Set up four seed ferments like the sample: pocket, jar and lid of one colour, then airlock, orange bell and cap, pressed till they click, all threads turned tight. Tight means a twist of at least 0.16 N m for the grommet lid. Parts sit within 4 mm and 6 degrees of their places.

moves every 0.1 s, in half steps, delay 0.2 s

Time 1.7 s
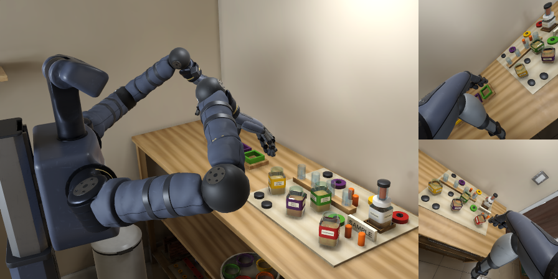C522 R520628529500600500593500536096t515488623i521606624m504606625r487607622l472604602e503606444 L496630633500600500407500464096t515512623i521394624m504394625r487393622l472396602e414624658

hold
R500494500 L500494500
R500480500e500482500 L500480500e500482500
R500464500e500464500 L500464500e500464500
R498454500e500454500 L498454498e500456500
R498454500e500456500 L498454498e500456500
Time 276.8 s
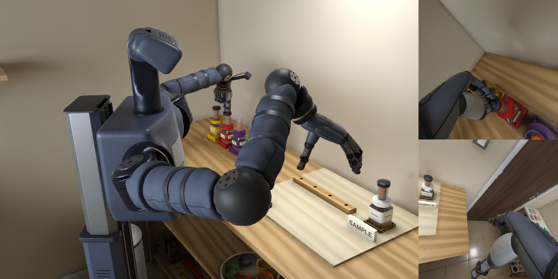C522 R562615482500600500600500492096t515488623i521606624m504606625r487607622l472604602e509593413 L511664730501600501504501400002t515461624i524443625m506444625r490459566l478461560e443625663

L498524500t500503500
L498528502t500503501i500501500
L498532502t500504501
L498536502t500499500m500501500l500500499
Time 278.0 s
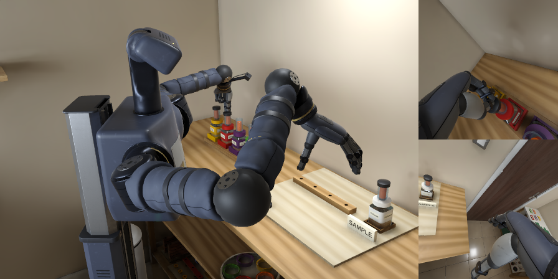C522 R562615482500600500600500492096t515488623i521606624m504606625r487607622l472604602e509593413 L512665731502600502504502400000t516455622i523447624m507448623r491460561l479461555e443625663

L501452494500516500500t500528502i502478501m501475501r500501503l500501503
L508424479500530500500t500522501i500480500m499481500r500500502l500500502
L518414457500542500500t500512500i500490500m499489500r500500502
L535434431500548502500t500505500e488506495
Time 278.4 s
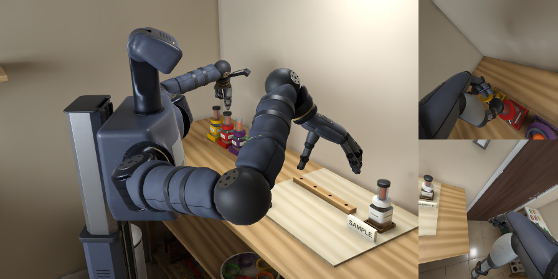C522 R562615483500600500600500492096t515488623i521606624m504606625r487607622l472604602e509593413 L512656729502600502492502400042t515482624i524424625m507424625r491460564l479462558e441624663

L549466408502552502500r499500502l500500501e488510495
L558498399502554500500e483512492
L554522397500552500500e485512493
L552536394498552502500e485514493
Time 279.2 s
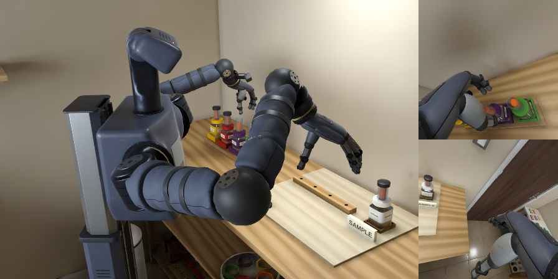C522 R562615483500600500600500492096t515488623i521606624m504606625r487607622l472604602e509593413 L532655688501600503424502435052t515487624i524420625m506420625r490460566l479461560e435627660

L524546388498552502500e494508497
L516546387498552500500e494510495
L511548384498554500500e494502497
L503546384500554500500e498502498
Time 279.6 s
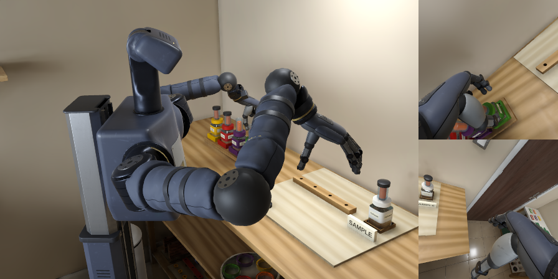C522 R562615483500600500600500492096t515488623i521606624m504606625r487607622l472604602e509593413 L537665664501600502405502468052t515487624i524420625m506420625r490460566l479461560e434628659

L497546385500552502500e502496502
L494546387500552502500e510496505
L492550387498552502500e515494509
L492558393498552500500e525488512
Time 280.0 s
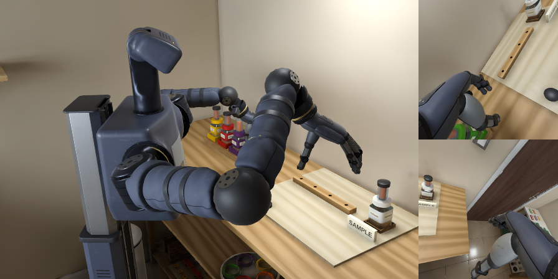C522 R562615483500600500600500492096t515488623i521606624m504606625r487607622l472604602e509593413 L537675639501600503400501508052t515487624i524420625m506420625r490460566l479461560e435628660

L493570405500552500500e541488516
L495584425500550500500e552484519
L497590447500546502500e564476522
L499578472500534502500e562468520
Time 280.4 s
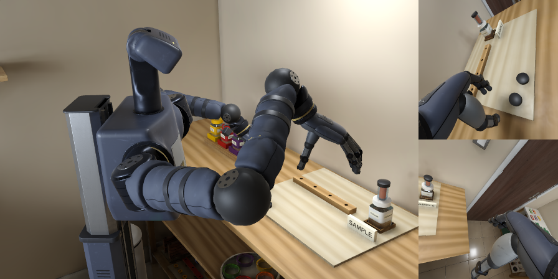C522 R562615483500600500600500492096t515488623i521606624m504606625r487607622l472604602e509593413 L535689619501600502411500545052t515487624i524420625m506420625r490460566l479461560e443625663

L499558490498520500500e549472513
L498530498
hold
hold
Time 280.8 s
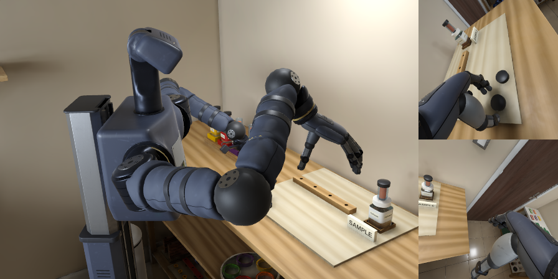C522 R562616483500600500600500492096t515488623i521606624m504606625r487607622l472604602e509593413 L535702615501600501420500560052t515487624i524420625m506420625r490460566l479461560e454620666

hold
L500508496t500495500i500505500m500505500
L499516492
L499520494t500495500i500505500m500505500e520490504
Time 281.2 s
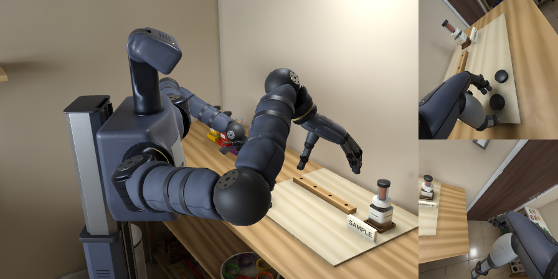C522 R562615483500600500600500492096t515488623i521606624m504606625r487607622l472604602e509593413 L535703615501600501420500560050t515486624i524421625m506421625r490460566l479461560e454620666

L498518498t500496500i500504500m500505500e524488502
L500514500t500496500i500504500m500505500
L500510500t500496500i500504500m500505500
Lt500496500i500504500m500505500
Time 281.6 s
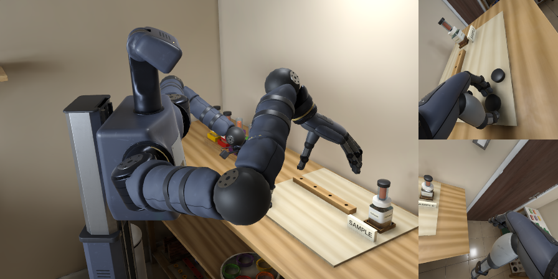C522 R562615483500600500600500492096t515488623i521606624m504606625r487607622l472604602e509593413 L535706614501600501420500560037t515480624i524428625m506428625r490460566l479461560e458618667

Lt500496500i500504500m500505500
Lt500499500i500499500m500501500
L500502500t501488498i499504499m500504498r500499498l500499499
Lt502477494i499509498m500509496r500500497l501500497
Lt503469490i498514496m499513494l501500497
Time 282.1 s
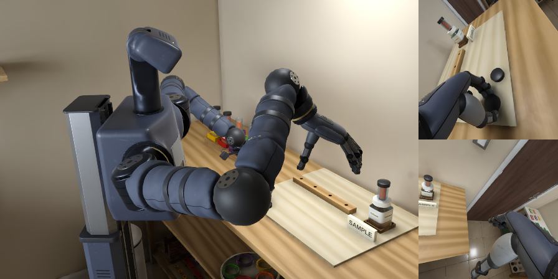C522 R562615483500600500600500492096t515488623i521606624m504606625r487607622l472604602e509593413 L535707614501600502420500560033t515479625i524430625m506431625r490460566l478461559e459618667

L500498500t503471491m499513495r500500497l501499497
L500480500t503471491i498515496m499515495r500500497l501499497
L500454504r500500497
L498428520r500500497l500500498
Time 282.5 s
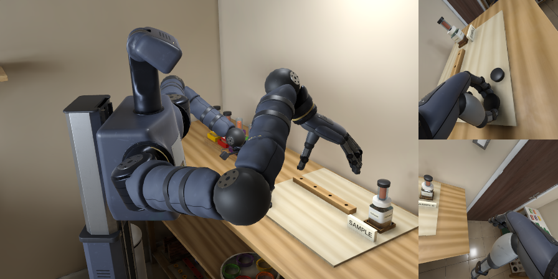C522 R562615483500600500600500492096t515488623i521606624m504606625r487607622l472604602e509593413 L535705614501600501420500560030t515476624i524431625m505432625r490460562l479460555e458618666

L495412538
L490412561t502471490m501513495r500499497l500500498
L489422579e431504482
L489434595500498502500e443512483
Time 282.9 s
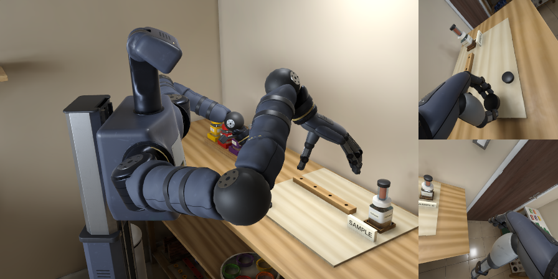C522 R562615483500600500600500492096t515488623i521606624m504606625r487607622l472604602e509593413 L534688622502600502420500560030t515477624i524432625m505433625r490460559l479460553e444616664

L488444603r500499499l500499499e461516484
L486452607
L486458609498500500500
L486460609m499514495r500499499l500499499
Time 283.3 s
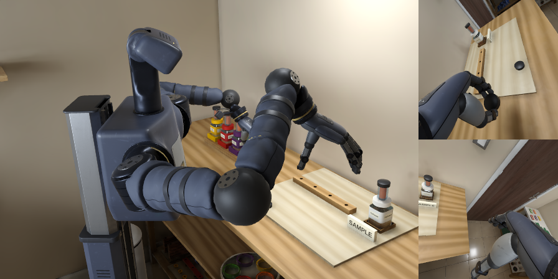C522 R562615483500600500600500492096t515488623i521606624m504606625r487607622l472604602e509592413 L531675643501600501419500559030t515476624i524431625m507432625r490459557l478459552e435619661

L488458609500498502500
L488458609e519508508
L488458609e527508511
L488458609
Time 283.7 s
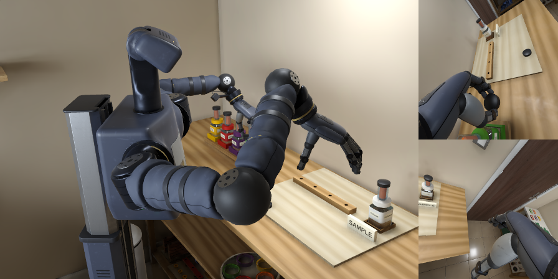C522 R562615483500600500600500492096t515488623i521606624m504606625r487607622l472604602e509593413 L528666667501600500419501558030t515476624i524431625m506432625r490458556l478458551e435620661

L488458607
L486460609502498500500
L486466609
L489490601
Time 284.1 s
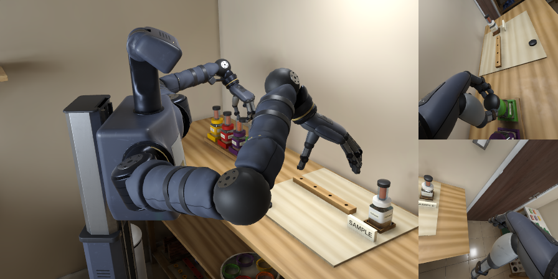C522 R562615483500600500600500492096t515488623i521606624m504606625r487607622l472604602e509593413 L525657691501600500418501558030t515476624i524431625m506432625r490458556l478458551e444619664

L492516588
L495536556502498502500
L498544522
L500532504
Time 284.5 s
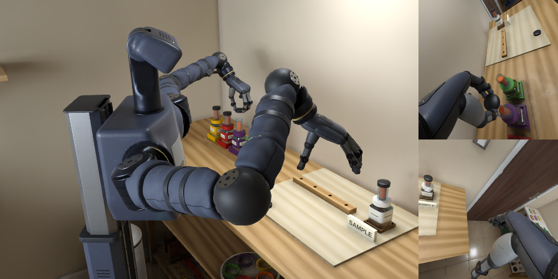C522 R562615483500600500600500492096t515488623i521606624m504606625r487607622l472604602e509593413 L524659709501600500418501557030t515476624i524431625m506432625r490458556l478458551e456617666

L498514500
hold
hold
hold
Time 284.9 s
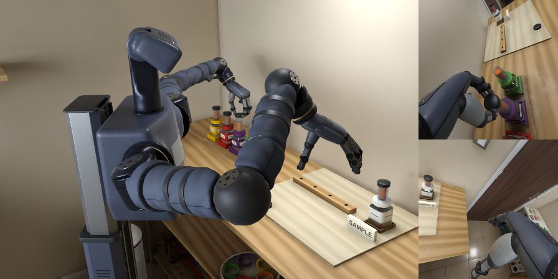C522 R562615483500600500600500492096t515488623i521606624m504606625r487607622l472604602e509593413 L523663710501600501418500557030t515476624i524431625m506432625r490458556l478458551e456617666

L498506500
L496512500
L496516500
L498516500
L500512500
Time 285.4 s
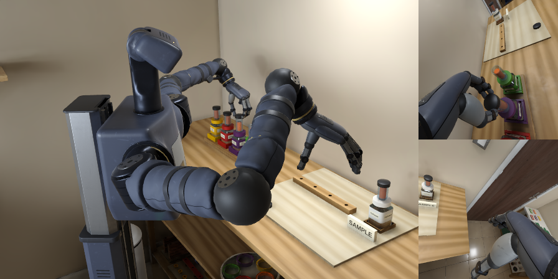C522 R562615483500600500600500492096t515488623i521606624m504606625r487607622l472604602e509593413 L523665710500600501418500557030t515476624i524431625m506432625r490458556l478458551e455617666

hold
hold
hold
L500498500500502500500t501485496i499508498m500507497
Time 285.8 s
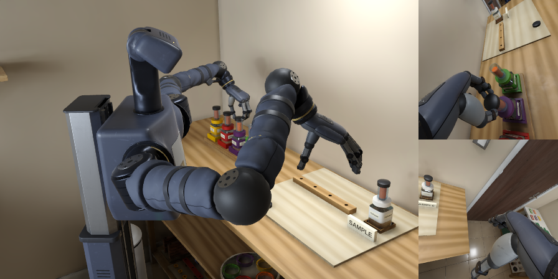C522 R562615483500600500600500492096t515488623i521606624m504606625r487607622l472604602e509593413 L523667710500600501418500557030t515476624i524431625m506432625r490458556l478458551e455618666

Lt499500500i500501500m500501500
Lt500501500i500498500m500499500
Lt500502500i500497500m500497500
Lt500502500i500496500m500496500
L500496500t500505500i500494500m500493500r500501502l500501501
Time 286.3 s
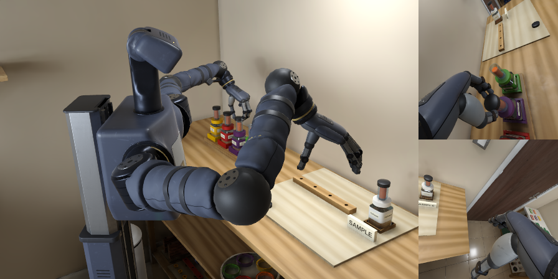C522 R562615483500600500600500492096t515488623i521606624m504606625r487607622l472604602e509593413 L523667710500600501418500558034t515479624i524430625m506431625r490458556l478458551e456618666

L500492500r500503503l501503503
L500488498t501502500r500501506l500501504
L498484500r500501504l500501503
L496484500500498500500r500500503l501500505
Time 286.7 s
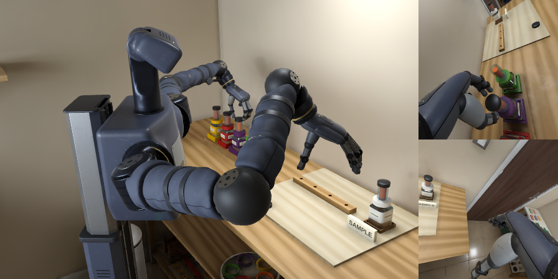C522 R562615483500600500600500492096t515488623i521606624m504606625r487607622l472604602e509593413 L523666710500600501418500558045t514483624i524423625m506424625r490460559l478460553e456617666

L496490500r500500502
Lr500500502l501500504
Lr500500502l500500502
Lr500500502
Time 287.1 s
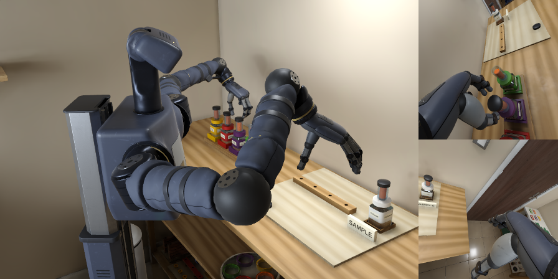C522 R562615483500600500600500492096t515488623i521606624m504606625r487607622l472604602e509593413 L522663710500600501418500557045t515483624i524423625m506423625r490460563l479461558e455617666

Lt500496500i499504500m501504500r500500502
Lt500495500i499505500m501505500
Li500505500m500505500
Lt500496500i500504500m500505500
Lt500496500i500504500m500505500
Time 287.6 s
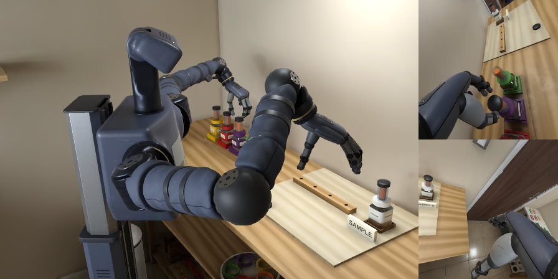C522 R562615483500600500600500492096t515488623i521606624m504606625r487607622l472604602e509593413 L522663710500600500418500557037t515479624i523427625m507427625r490460566l479461560e455617666

Li500504500m500505500
Lt500496500i500504500m500505500
Lt500496500i500504500m500505500
Lt499496500i500504500m500505500
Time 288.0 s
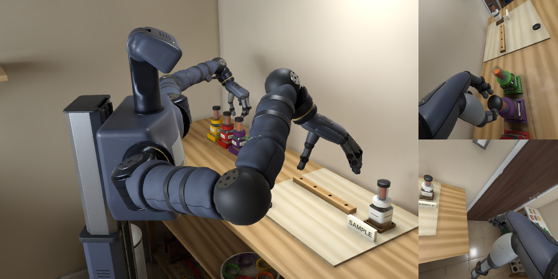C522 R562615483500600500600500492096t515488623i521606624m504606625r487607622l472604602e509593413 L522663710500600500418500557028t516475624i524432625m506433625r490460566l479461560e455617666

Lt499496500i500504500m500505500
Lt500496500i500504500m500505500
Lt500496500i500505500m500505500
Lt500496500i500505500
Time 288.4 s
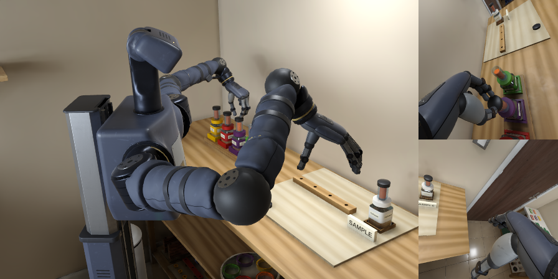C522 R562615483500600500600500492096t515488623i521606624m504606625r487607622l472604602e509593413 L522663710500600500418500557017t515470624i524437625m506439625r490460566l479461560e455617666

Lt500496500i500505500
Lt500495500i500503500
Lt501494498i499503499m500503498r500500499
L500500500t500498500i500501500m500500499r499500500
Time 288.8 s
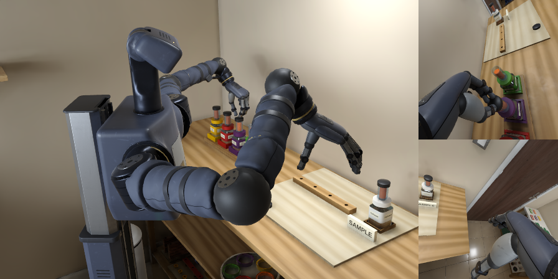C522 R562615483500600500600500492096t515488623i521606624m504606625r487607622l472604602e509593413 L522663710500600500418500557008t515466624i524442625m506443625r490460566l479461560e455617666

L500504500m500499500
L500510500i501499500r500500501
L500512500
L500510500
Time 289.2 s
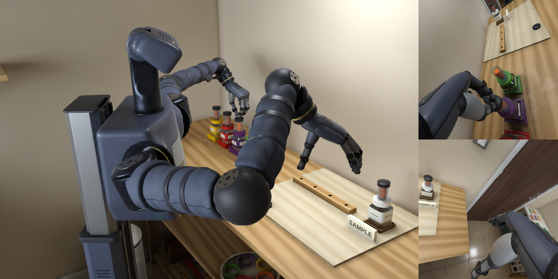C522 R562615483500600500600500492096t515488623i521606624m504606625r487607622l472604602e509593413 L522664710500600500418500557004t515463624i524444625m506444625r490460566l479461560e455617666

L500514500i500499501
L502520502
L502522502m500500501
L502528502
